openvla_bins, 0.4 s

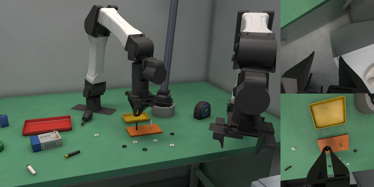R -13 71 973, 0 95 31, 95 -9 28, 14. L 245 131 660, -2 94 33, 94 13 -30, 75. Camera 443, 1 -95 -32

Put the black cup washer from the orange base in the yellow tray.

126 115 190 129 127 128 41 128 128 128 128 128 128 255
